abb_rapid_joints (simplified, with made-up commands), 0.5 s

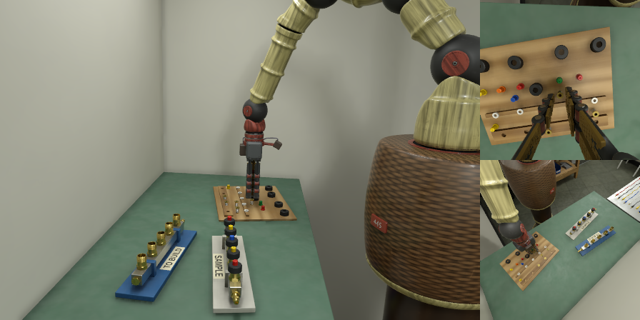R joints 55 40 33 81 0 25 -40, 366 -482 898, -1 0 -100, 26 96 0, 23. Torso joints 410. Base. Camera 771 769 1333, -27 -93 -24, -96 27 3
MoveAbsJ [55.2,40.5,33.2,81.2,-0.2,25.3,-39.6], v10, fine, tool0;
g_MoveTo 22.7;
Set_torso [410.0];
Set_base [0.0,0.0,0.0];

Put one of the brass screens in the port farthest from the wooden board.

MoveAbsJ [55.2,42.2,33.4,80.1,-0.2,24.5,-39.6], v40, fine, tool0;
Set_base [0.0,-0.2,0.0];
